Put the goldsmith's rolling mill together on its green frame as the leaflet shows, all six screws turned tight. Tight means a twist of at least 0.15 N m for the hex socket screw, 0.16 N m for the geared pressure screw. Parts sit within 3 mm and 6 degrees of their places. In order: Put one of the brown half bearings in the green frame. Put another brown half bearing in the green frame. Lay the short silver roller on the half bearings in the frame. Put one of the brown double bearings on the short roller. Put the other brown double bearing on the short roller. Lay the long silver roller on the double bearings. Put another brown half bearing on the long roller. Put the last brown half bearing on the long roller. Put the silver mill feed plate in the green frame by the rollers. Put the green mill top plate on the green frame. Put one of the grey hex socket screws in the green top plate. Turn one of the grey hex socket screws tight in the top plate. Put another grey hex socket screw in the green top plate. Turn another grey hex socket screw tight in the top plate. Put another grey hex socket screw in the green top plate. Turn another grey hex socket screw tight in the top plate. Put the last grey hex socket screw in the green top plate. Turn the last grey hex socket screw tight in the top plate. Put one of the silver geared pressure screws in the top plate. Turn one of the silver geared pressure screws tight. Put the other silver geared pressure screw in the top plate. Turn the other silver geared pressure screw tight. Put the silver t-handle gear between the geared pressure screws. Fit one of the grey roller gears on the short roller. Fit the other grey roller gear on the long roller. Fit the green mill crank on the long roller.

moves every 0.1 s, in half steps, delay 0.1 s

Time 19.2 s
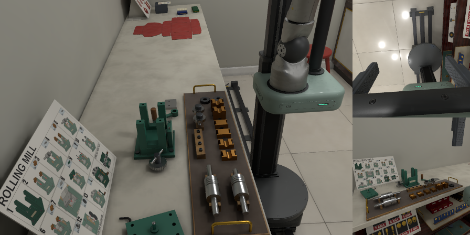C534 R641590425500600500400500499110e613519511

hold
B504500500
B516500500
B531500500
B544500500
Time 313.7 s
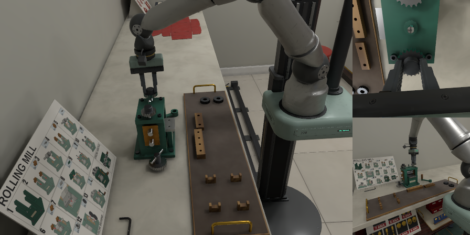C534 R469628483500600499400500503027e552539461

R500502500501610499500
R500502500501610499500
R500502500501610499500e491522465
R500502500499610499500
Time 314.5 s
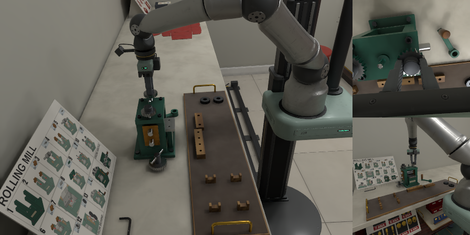C534 R469628483500600500514500599027e549548446

R500500500500608500500e489530469
R500500500500610500500
R500500500500610500500
R500500500501610499500e489534472
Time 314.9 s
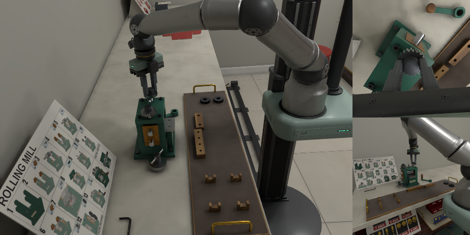C534 R469628483500600500582500557027e547554439

R500500500501610499500
R500500500500610500500e488536476
R500500500500608500500
R500500500501608499500
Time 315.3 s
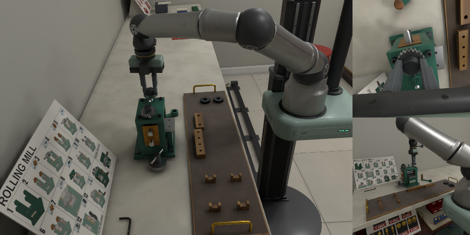C534 R469628483500600500597500477027e545561434

R500500500501610499500e488534481
R500500500500610500500
R500500500500610500500e487532487
R500500500500610500500
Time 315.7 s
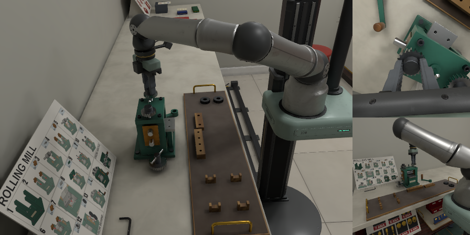C534 R469628483500600500548500412027e543568430

R500500500500602500500e487532490
R500498500500562500500
R500498500500522500500
hold
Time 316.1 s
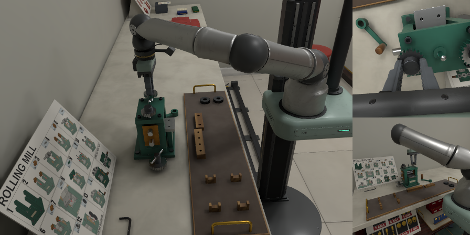C534 R469628483500600500491500400027e541574427

hold
R500500500500500500510
R500500500500500500506
hold
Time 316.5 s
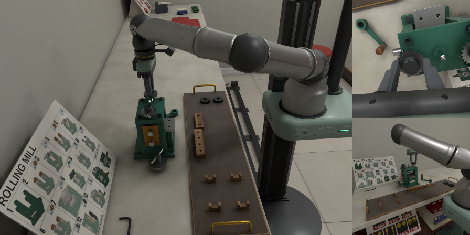C534 R469628483500600500490500400037e541574427

R500502503
R500502503500492500500
R500502500500454500500
R501500499500412500500e507476510
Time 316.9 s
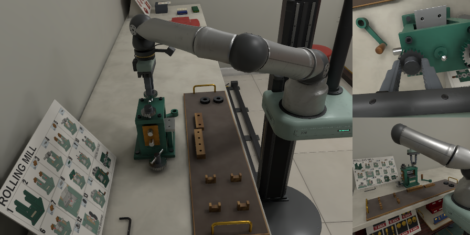C534 R469628483500600500498500400033e541574428

R501498499499394499500
R500500500500390500500e508470514
R499500501500390500500
R500500500500390500500e510470516
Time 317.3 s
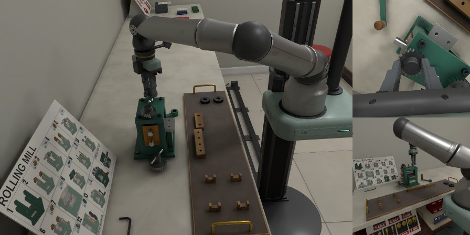C534 R469628483500600500570500428033e543568430

R500498500499390501500
R501500499500392500500e510468519
R500500500500390500500
R499500499500390500500e508470523
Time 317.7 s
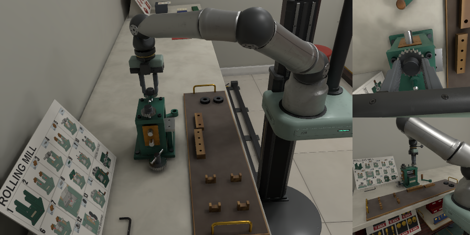C534 R469628483500600500600500504033e545561434

R500498500500392500500
R500500500500390500500
R501500501500390500500e510472527
R501500501500392500500
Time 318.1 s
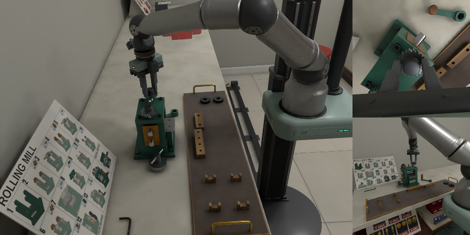C534 R469628483500600500564500577033e547554440

R500500497500390500500
R500498500500390500500e507474530
R500500500500392500500
R500500500500392500500
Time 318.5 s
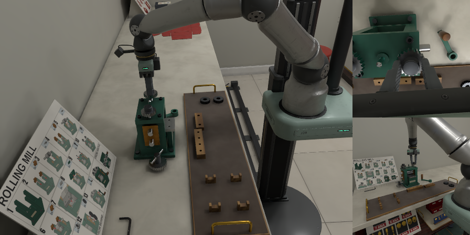C534 R469628483500600500486500599033e549548446

R499500501499390501500e505480531
R500500500499390501500
R500500500500390500500
R501498501500392500500
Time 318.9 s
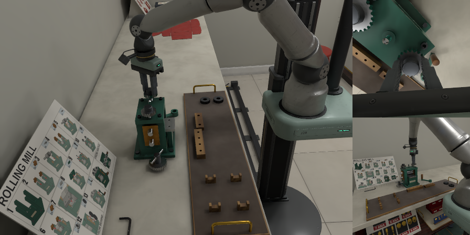C534 R469628483500600500417500556033e550543453

R500500500500392500500
R501500499500390500500e504488524
R500500500500390500500
R500500500500398500500
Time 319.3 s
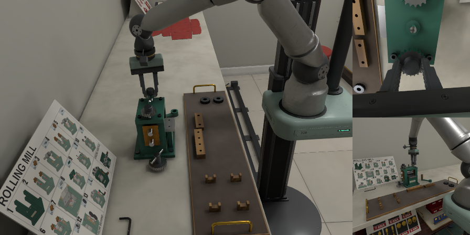C534 R469628483500600500403500476033e552540460

R499500501499438501500
R500498500499480501500
hold
R500500497500500500467
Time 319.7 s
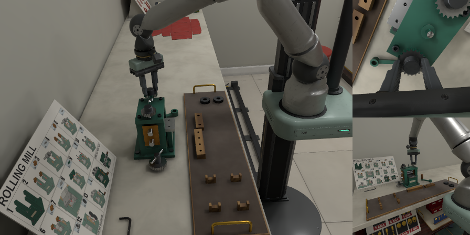C534 R469628483500600500419500442033e552538465

hold
R500502500
hold
R500502500500508500500
R500502500500546500500
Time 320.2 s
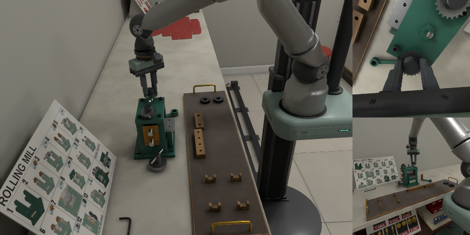C534 R469628483500600500419500442027e552538464

R500502500501588499500
R500502500501608499500e495514466
R500502500500610500500
R500502500501610499500
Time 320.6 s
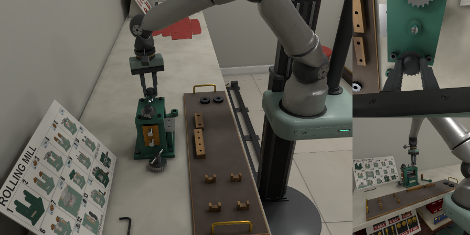C534 R469628483500600500402500482027e552540460

R500502500501612499500e493520465
R500500500500612500500
R500500500500610500500
R500500500499610499500e491524465
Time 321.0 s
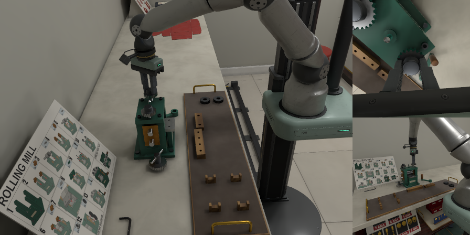C534 R469628483500600500428500569027e551543453

R500500500499610499500
R499500501500608500500
R499500501500608500500e491528467
R499500501500610500500
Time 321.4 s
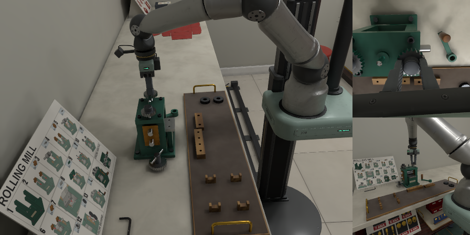C534 R469628483500600500503500600027e549548446

R499500501500610500500
R499500501500610500500e488532470
R499500501500610500500
R499500501501610499500
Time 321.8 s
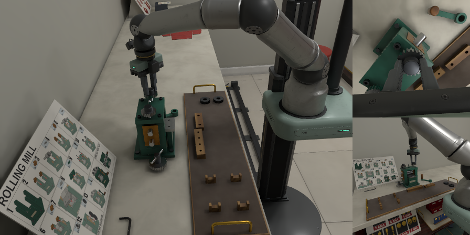C534 R469628483500600500576500565027e547555439

R499500501501610499500e489536474
R499500501501610499500
R500500503501608499500e488536479
R500500503500610500500
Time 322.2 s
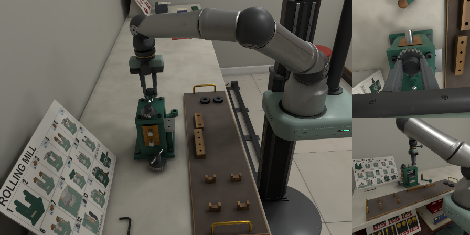C534 R469628483500600500599500487027e545562434

R500500503500610500500e489534483
R500500503501610499500
R499500501501610499500e489534486
R501498501500610500500
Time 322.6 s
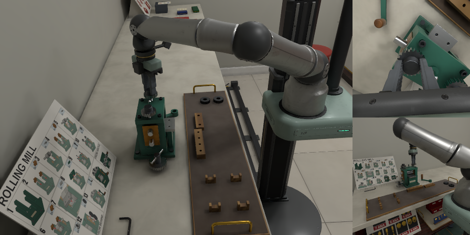C534 R469628483500600500557500418027e543569430

R501498501500602500500e490528490
R501498501500564500500
hold
hold
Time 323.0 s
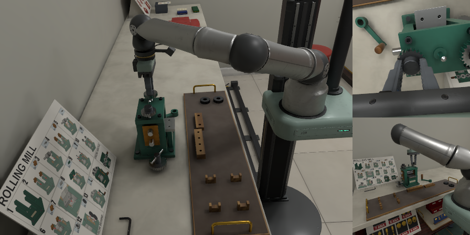C534 R469628483500600500492500400027e541574427

hold
R500500500500500500510
R500500500500492500506
R500502500500454500500
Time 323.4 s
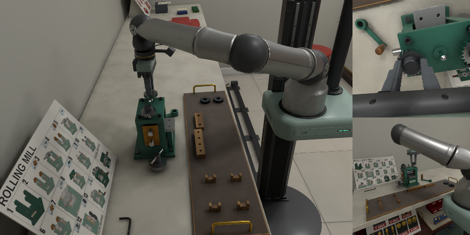C534 R469628483500600500491500400029e541574427

R500502500500412500500e506480509
R500500500500394500500
R500500500500390500500
R500500500500390500500e508470514
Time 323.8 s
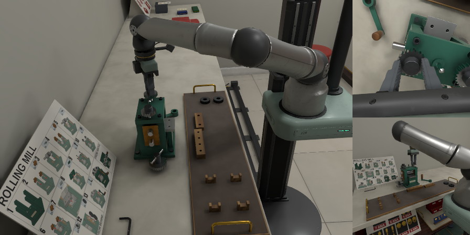C534 R469629483500600500544500410033e542570429

R500500500500390500500
R500500500500390500500e508470517
R501498501500392500500
R501500499500392500500
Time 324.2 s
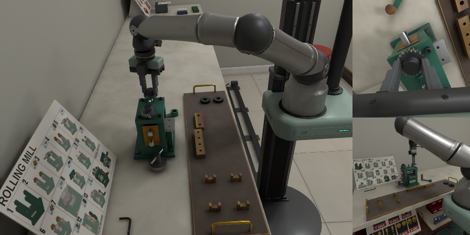C534 R469629483500600500596500473033e544563433

R500500500500390500500e510470521
R500500500500390500500
R499500499500390500500
R500498500500392500500e510470527
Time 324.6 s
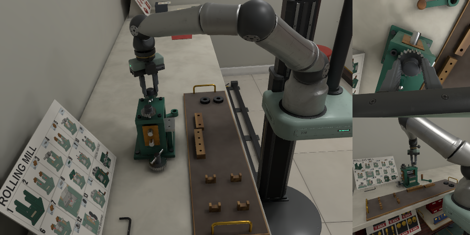C534 R469629483500600500585500553033e546556438

R500498500500392500500
R500500500500390500500e508474528
R500500500500390500500
R500500500500390500500
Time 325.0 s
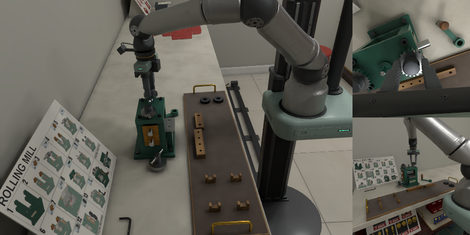C534 R469629483500600500518500598033e548550444

R500500500500392500500e508478531
R500500500500392500500
R500500500500390500500
R501498501499390501500e505482531
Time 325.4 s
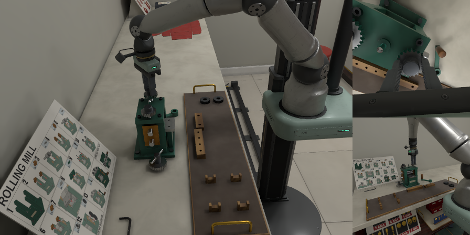C534 R469629483500600500439500579033e550545451

R500500500500390500500
R499500499500392500500
R500500500500392500500
R501500501500390500500
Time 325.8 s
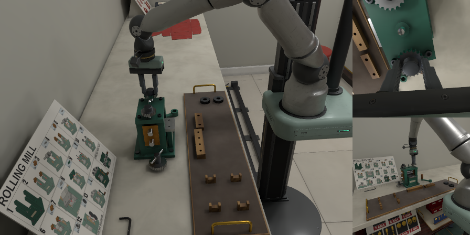C534 R469629483500600500400500508033e551541459

R500500500500398500500e504490524
R500500500499438501500
hold
R500500500500498500500
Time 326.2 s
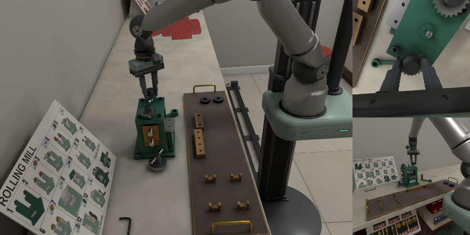C534 R469629483500600500417500445033e552539464

R500500500500500500467
R500500500
hold
hold
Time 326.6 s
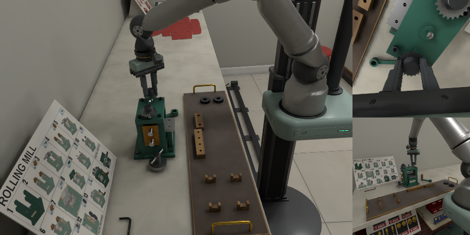C534 R469629483500600500419500442027e552539464

R500500500500508500500
R500500500500546500500
R500500500500588500500
R500500500500606500500
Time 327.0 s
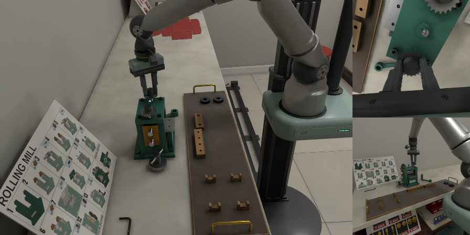C534 R469629483500600500411500454027e552539463

R500500500500610500500e493516465
R500500500501610499500
R500500500501608499500
R500500500499608499500
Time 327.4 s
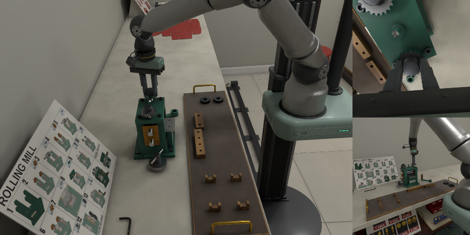C534 R469629483500600500410500544027e551542456

R500498500499610499500e492520466
R500498500500610500500
R500498500501610499500
R500498500501610499500e491528467
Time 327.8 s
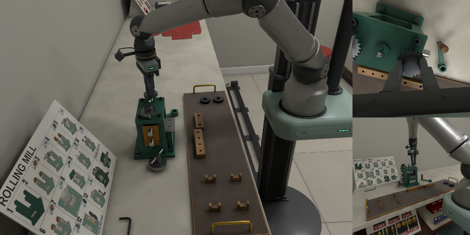C534 R469629483500600500472500596027e550546449

R500498500500610500500
R500498500500608500500e491528467
R499498501500608500500
R500498500500610500500
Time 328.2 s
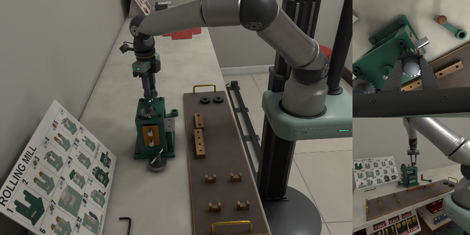C534 R469629483500600500552500585027e548552442

R500498500500610500500e489534472
R500498500500610500500
R499498501501608499500
R499498501501608499500e489534477
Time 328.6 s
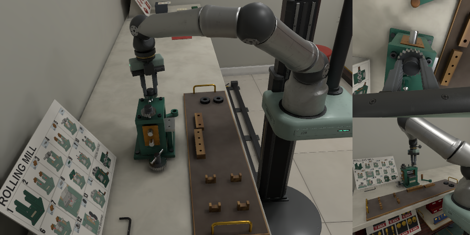C534 R469629483500600500596500528027e546559436

R499498501500610500500
R499498501500610500500e489534480
R500498500501610499500
R499498501501610499500
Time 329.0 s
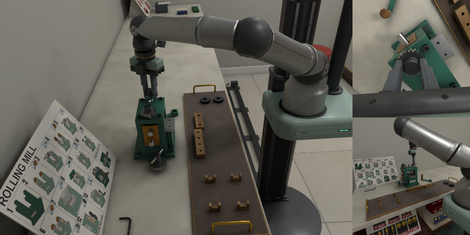C534 R469629483500600500580500439027e543566431

R499498501500608500500e490532487
R499498501500608500500
R499496501500602500500e490530490
R499496501500564500500
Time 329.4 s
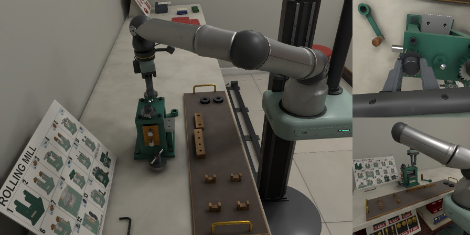C534 R469629483500600500519500402027e541573428

R499496501500522500500
hold
hold
R499498501500500500510
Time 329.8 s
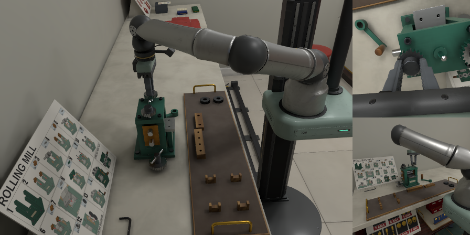C534 R469629483500600500491500400027e540575427

R499500501500492500506
R501500501500452500500
R501502501500412500500e510476507
R501502501500394500500
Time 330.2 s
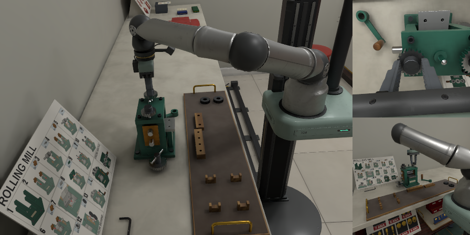C534 R469629483500600500515500401033e541574428

R500500500500392500500e511472511
R501498499499390501500
R500500500500390500500e511470514
R500500500500392500500
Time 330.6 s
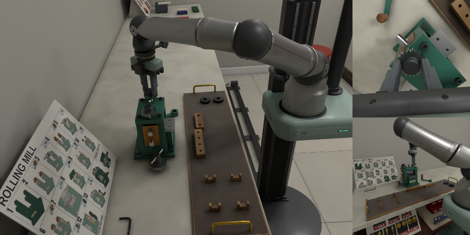C534 R469629483500600500583500445033e543567431

R499500499500390500500e508470517
R500500500500390500500
R500500500500390500500
R501500501500392500500e510468524
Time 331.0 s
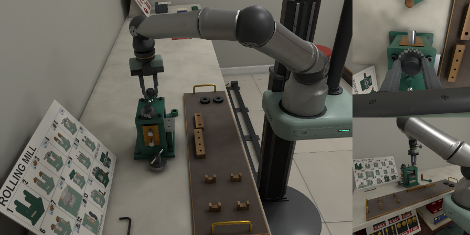C534 R469629483500600500597500525033e545560435

R501498501500392500500
R499500499500390500500e510472527
R500500500499390501500
R500500500500392500500e508474528
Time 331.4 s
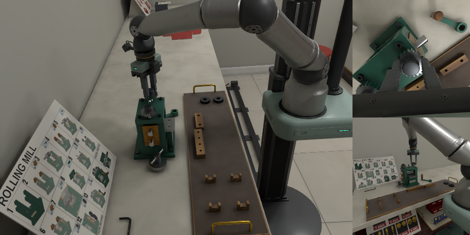C534 R469629483500600500547500588033e547553441

R500498500500390500500
R500500500500390500500
R501500501500392500500e507478530
R500500500500392500500
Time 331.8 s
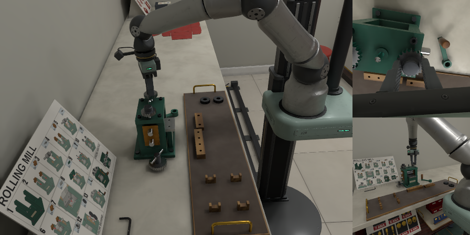C534 R469629483500600500466500594033e549547448

R499500499500390500500
R500498500500390500500e507482530
R501498499500390500500
R500500500500392500500
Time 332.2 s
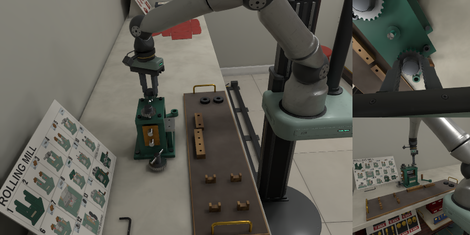C534 R469629483500600500407500538033e551543455

R500500503499392501500
R500500500499390501500e504488527
R501500499500398500500
R500500497500438500500
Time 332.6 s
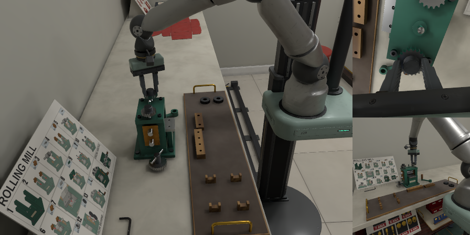C534 R469629483500600500410500457033e552539462

R499500501500480500500
R500500500500496500500
R500500500500500500467
hold
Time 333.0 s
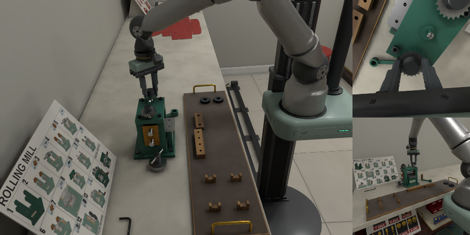C534 R469629483500600500419500441033e552539464

R500500500
hold
hold
hold
R500500500500508500500
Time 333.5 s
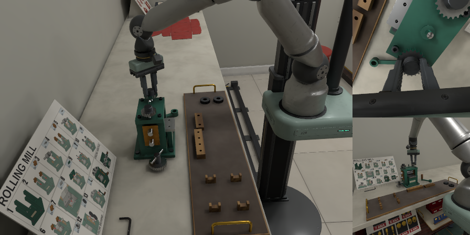C534 R469629483500600500419500442027e552539464

R500500500500546500500
R500500500500588500500
R500500500500606500500
R500500500500608500500e495514466
